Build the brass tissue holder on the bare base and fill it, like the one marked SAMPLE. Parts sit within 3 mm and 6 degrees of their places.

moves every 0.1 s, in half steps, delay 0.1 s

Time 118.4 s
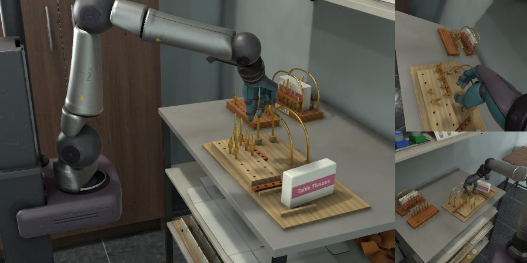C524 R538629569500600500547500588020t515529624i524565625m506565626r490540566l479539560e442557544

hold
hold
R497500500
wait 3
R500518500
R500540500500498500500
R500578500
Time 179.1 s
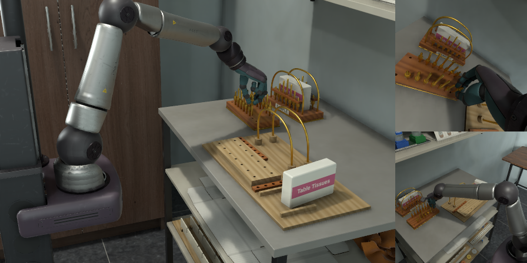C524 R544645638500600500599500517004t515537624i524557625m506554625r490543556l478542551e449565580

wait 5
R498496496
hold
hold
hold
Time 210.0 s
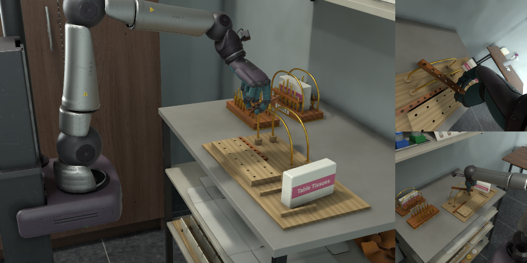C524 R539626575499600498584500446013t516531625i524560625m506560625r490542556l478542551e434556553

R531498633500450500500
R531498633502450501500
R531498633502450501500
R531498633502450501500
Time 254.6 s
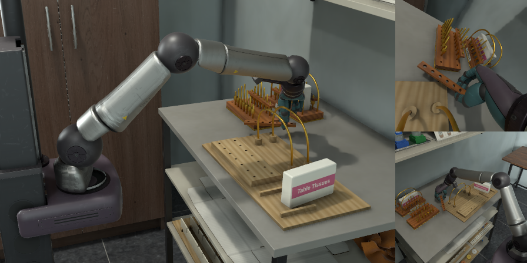C524 R567655614500600500515500599013t515532624i523561625m506560625r490541557l478541552e488582551

R482398519500518500500r500502499
R471402531500532500500
R464424540500542500500
R459450546502548501500
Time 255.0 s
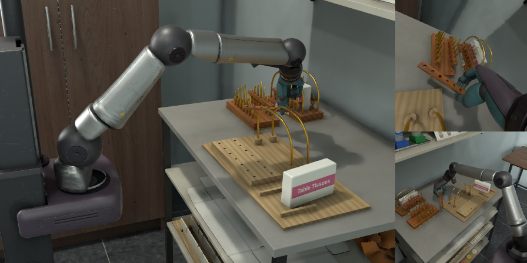C524 R565642617500600500522500597013t515532624i523561625m506560625r490543556l478542551e483577553

R456468550502550501500
R456476550502550501500
R456478550502552501500
R458478551502552501500
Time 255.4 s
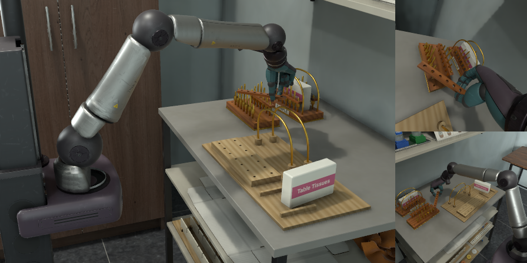C524 R558636625499600500547500588013t515532624i523561625m506560625r490543556l478542551e472570557

R456480550502552501500
R455480551502552501500
R455480551500552500500
R456480550500552500500
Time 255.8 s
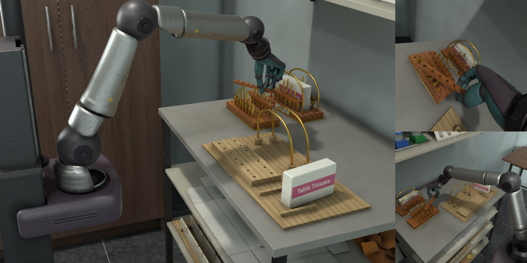C524 R552633633498600501570500572013t515532624i523561625m506560625r490543556l478542551e462565563

R459482549502550501500
R462494542502544501500
R470506532502536501500
R480514520500524500500
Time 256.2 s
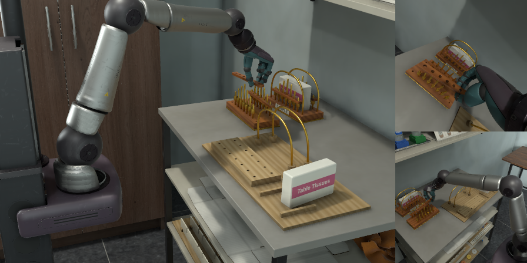C524 R545630641498600502586501551013t515532624i523561625m506560625r490543556l478542551e454563571

R490514510
hold
R498504499t500511497
hold
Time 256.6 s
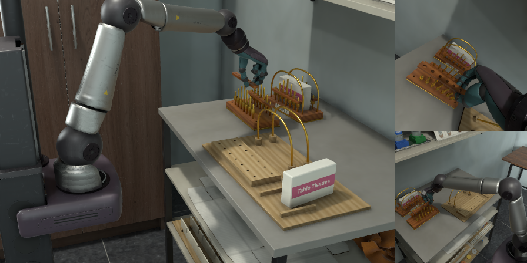C524 R543633644498600502591501541013t515532624i523561625m506560625r490543556l478542551e452564574

hold
hold
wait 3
R498502496502502501500
R498508496502504501500
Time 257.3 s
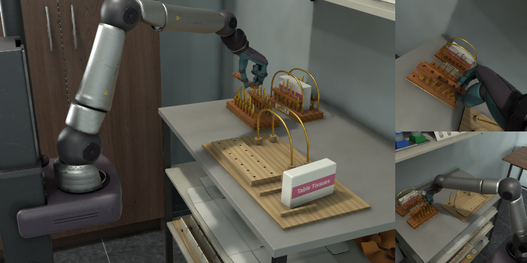C524 R543633644498600502591501541013t515532624i523561625m506560625r490543556l478542551e452564574

R498514496
R498516499
R498518499
R498518499
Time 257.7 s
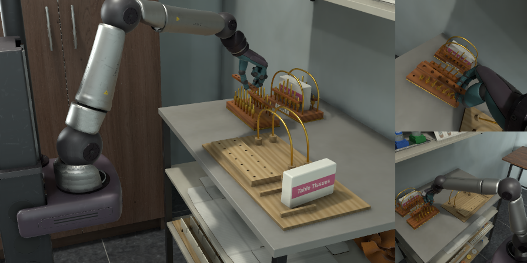C524 R543635644498600502592501540013t515532624i523561625m506560625r490543556l478542551e452564574

R498520499
R498520499
R500522497
R500522497
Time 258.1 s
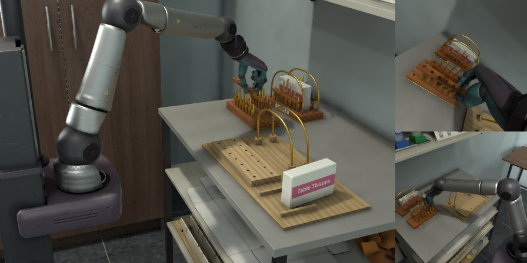C524 R543638644498600503592501540013t515532624i523561625m506560625r490543556l478542551e452564575

R498522496
R498522496
R497522498
R498522499
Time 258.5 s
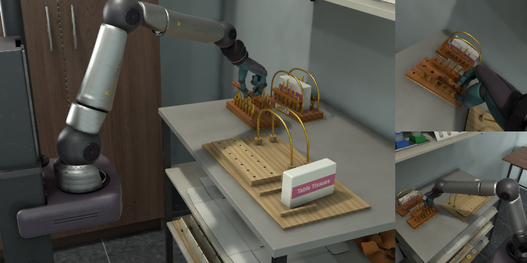C524 R543642644498600503592501540013t515532624i523561625m506560625r490543556l478542551e453565576

R498518499
R498512499
R500506497
hold
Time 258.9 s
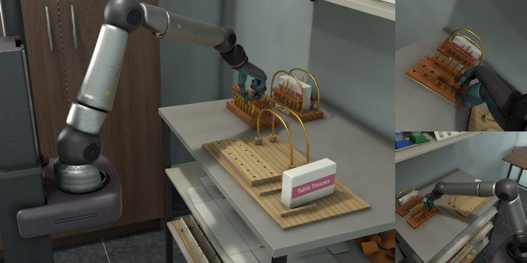C524 R543645644498600503592501540013t515532624i523561625m506560625r490543556l478542551e453565576

hold
hold
hold
R498502499500502500500
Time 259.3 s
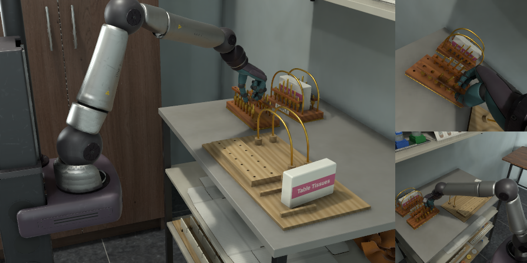C524 R543645644498600503592501540013t515532624i523561625m506560625r490543556l478542551e454565576

R500506497
R498514499
R500520497
R500522497
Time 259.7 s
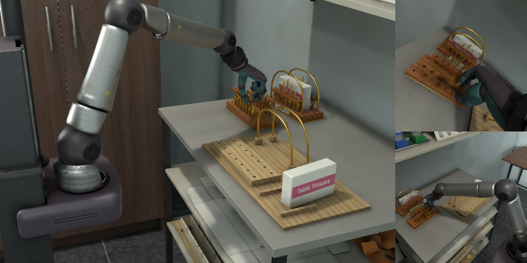C524 R543647644498600502592501539013t515532624i523561625m506560625r490543556l478542551e454565577

R500522497t501508498i500496499m500496499
R500516497t500503500i500499500m500499500
R498510499t500499500i500501500m500501500
Rt500497500i500503500m500503500
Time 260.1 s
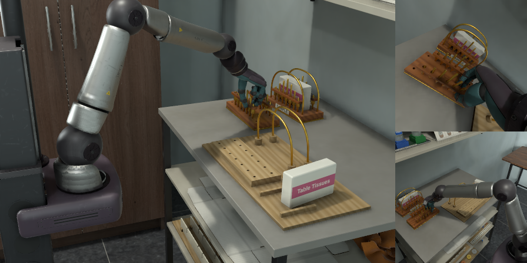C524 R543650644498600502592501539015t515531624i524561625m506561625r490543556l478542551e454566578

Rt500495500i500505500m500505500
R500500497t500494500i500506500m500507500r500498504l501498502
Rt500496500m500505500r500499503l501497503
Rr500498507l500498505
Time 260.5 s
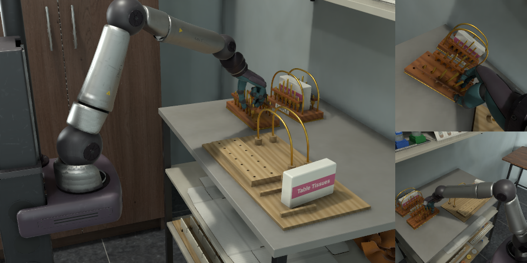C524 R543651644498600502592501539027t514525624i523568625m506568625r490542558l479540553e455566578

Rr500499504
R498496499l500500503
R500482497r500500502
R499466494t501501500i500499500m500499500r500499504l501500503
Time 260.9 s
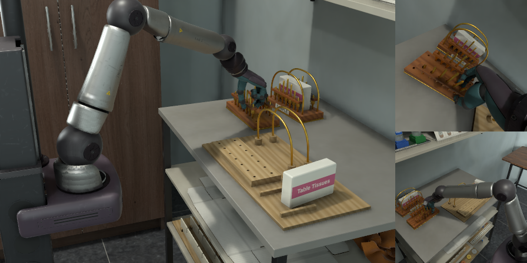C524 R543651644498600502592501539028t514525624i523568625m506569625r490541562l478539557e455566578

R500452477501500496500t501505499i500498500m500497499r500499503l501500502
R500446454503500492500t501504500i500497500m500497500l500500502
R504442420504502488500t500504500i500499500m500498500
R506440391505502484500t500500501i500499500
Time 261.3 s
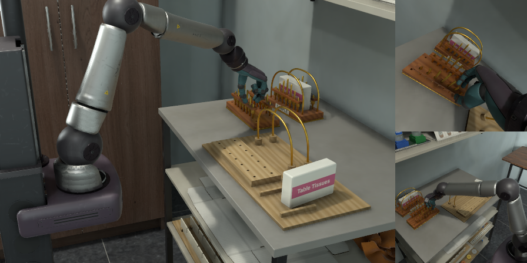C524 R543644640500600503592499539022t515529624i523566625m506566625r490540566l479539559e453564575

R507436371506502482500t500502499i500498499m500498499
R507436364506500479500t500499500i500499500m500499500
R507436361506500479500
R508440359506500479500
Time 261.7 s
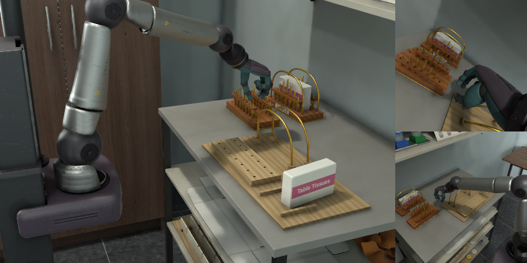C524 R545635621510599506592488538020t515529624i523565625m506565625r490540566l478539560e445559564

R508446357506502479500
R507454354506502479500
R507464351506502479500
R507474351506502479500
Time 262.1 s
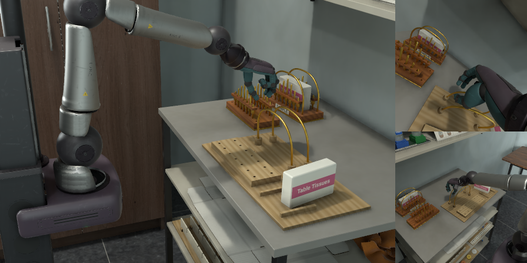C524 R547626600521597510590477537021t515528624i524565625m506565625r490540566l478539560e435556553

R508484359506502479500
R507492377505500481500
R506496411504500485500
R502498446
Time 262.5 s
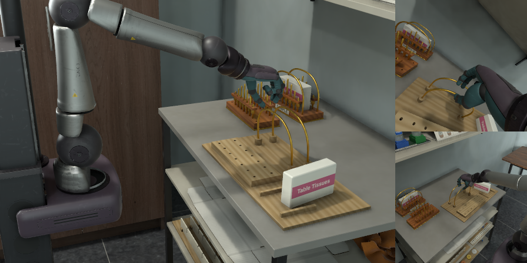C524 R549624579531594513587467535021t515528624i524565625m506565625r490540566l478539560e428555548

R500498474
hold
hold
hold
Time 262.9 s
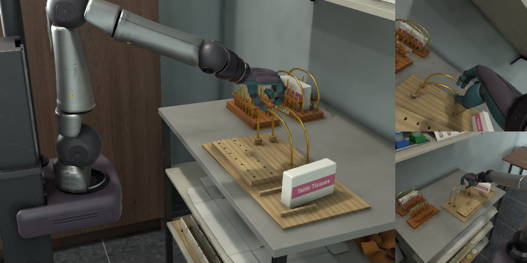C524 R549624574534593514586464535021t515528624i524565625m506565625r490540566l478539560e426555548

hold
R504510501
R509520502
R513530503500498500500
R513530503t500504500i500496500m500495500
R509524502
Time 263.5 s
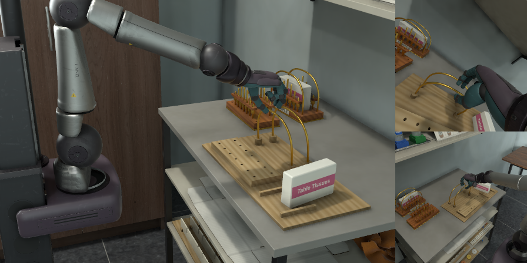C524 R550626574533593514586464535021t515528624i524565625m506565625r490540566l478539560e429555548

R504516501t500504500i500495500m500495500
Rt500504500i500495500m500495500
Rt500504500i500495500m500495500
Rt500504500i500495500m500495500
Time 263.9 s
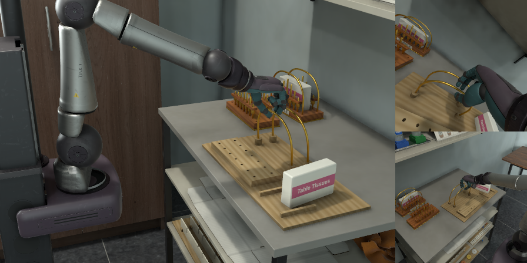C524 R551629574533593514586464536011t515533624i524560625m506559625r490540566l478539560e431555548

Rt500504500i500495500m500495500
Rt500504500i500495500m500495500
Rt500501499i500498499m500499499
Rt500506498i499498499m500498498r500500499l501500499
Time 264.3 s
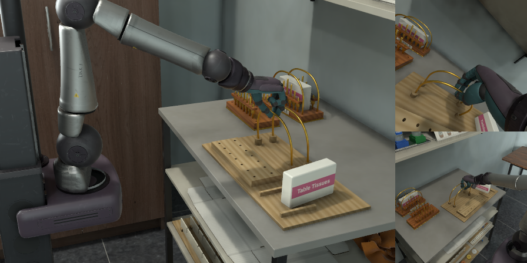C524 R551629574533593514586464536003t515536625i524554626m506554626r490540566l478539560e431555548

Rt501511496i499497498m500496497r500500497l501500497
R500498500t501513496i499496498
R505494504499500504500t501511496m499495497r500500497l501500497
R511488506497500508500i499495498m499494497r500500497l501500497
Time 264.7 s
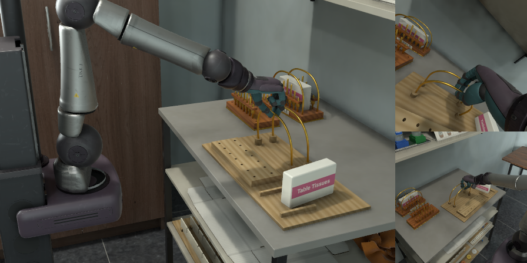C524 R551630574533593514586464536002t515537624i524554625m507554625r490540563l479539557e431555548

R514468505497500510500
R512450504495500509500r500500497l500500498
R505442506497500508500r500500497l500500498
R499444517
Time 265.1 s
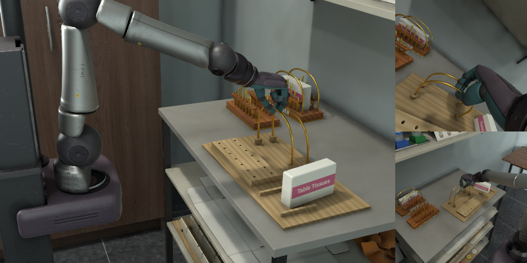C524 R553626576529595512588468537002t515537624i524554625m506554625r491540560l479539554e433555549

R489458547
R480470578500502500500m500495498r499501499l500501499
R468478612
R464480631500502500500
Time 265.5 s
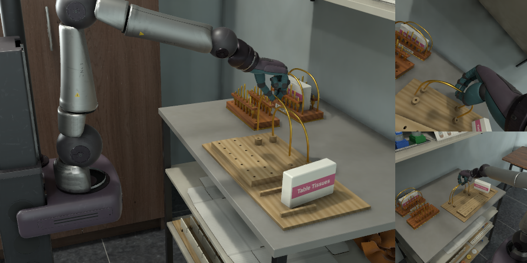C524 R552619581527596511588471537001t515537624i524554625m506554625r490540558l479539553e431555549

R462480643r500501499l500501499
R461480645
R463480646
R460480646r500502499l500501499
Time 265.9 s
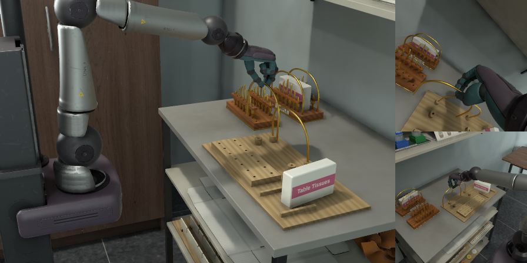C524 R547617602527596511589471536002t515537624i524554625m507554625r490541557l478541552e430555550

R461480647
R460480646501502498500
R463480646
R467482644
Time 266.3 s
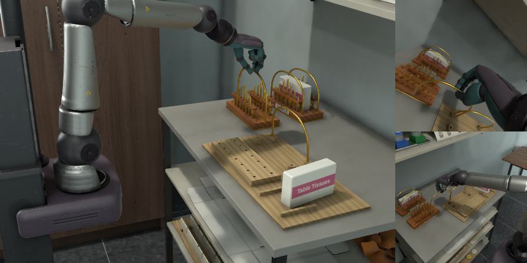C524 R541614626527596510589471536002t515537624i524554625m507554625r490543556l478542551e434556555

R492492638
R523506627502502501500
R561522604
R585536576
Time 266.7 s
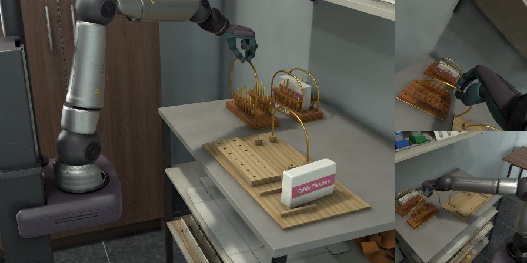C524 R539612648527596510589471536002t515537624i524554625m507554625r490543556l478542551e440559566

R582548548
R563552526
R534542511
R515528504
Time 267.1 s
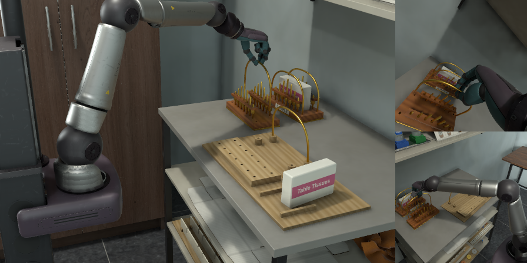C524 R551619658526596510589472535002t515537624i524554625m507554625r490543556l478542551e452565578

hold
R500504497501500498500
hold
hold
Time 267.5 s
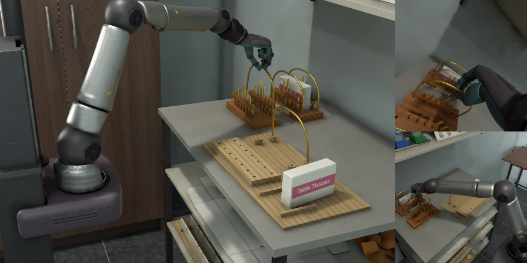C524 R553623659527596511589471535002t515537624i524554625m507554625r490543556l478542551e453566579

R500498497
hold
Rt502510497m499494497
hold
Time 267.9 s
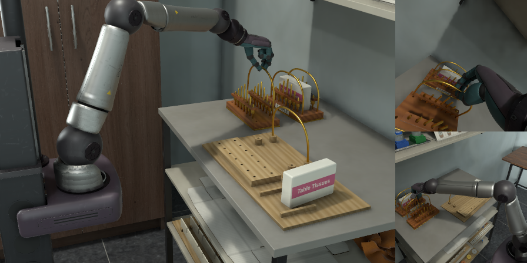C524 R553623659527596511589471535001t515537624i524554625m507554625r490543556l478542551e453566579

hold
R498496496
hold
hold
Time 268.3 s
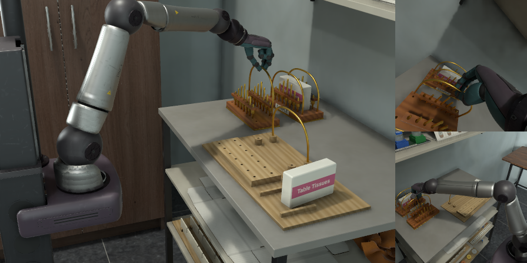C524 R553623659527596511589471535002t516537624i524554625m506553625r490543556l478542551e453566579

hold
R500498497
hold
hold
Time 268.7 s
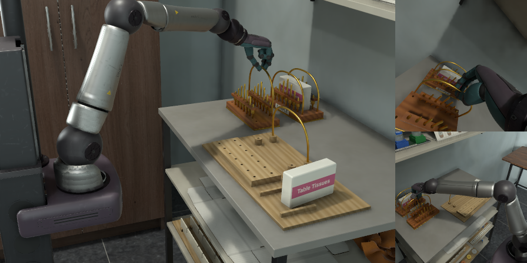C524 R553623659527596511589471535002t516537624i524554625m506553625r490543556l478542551e453566579

R500500497498496499500
R498500499496494499500
R498504499494492498500t500511497
R498504499496492499500
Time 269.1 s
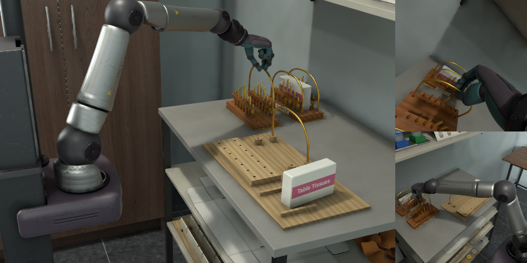C524 R553623659527596510588471537002t516537624i524554625m506553625r490543556l478542551e454566579

R500506497
hold
hold
hold
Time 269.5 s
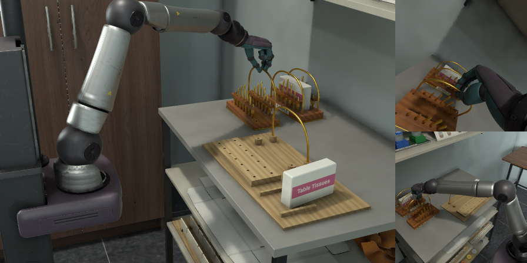C524 R553624659527596509587471540001t516537624i524554625m506553625r490543556l478542551e454566579

hold
hold
hold
hold
